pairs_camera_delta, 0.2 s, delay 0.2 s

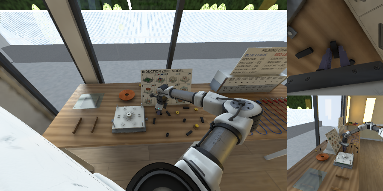R 125 132 759, 0 74 67, 43 -61 67, 21. Base. Camera 629, 0 -73 -68

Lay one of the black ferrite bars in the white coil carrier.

position x=+0 y=-3 z=-3 rotation rx=+0.1 ry=+0.0 rz=+0.0 grip=-20
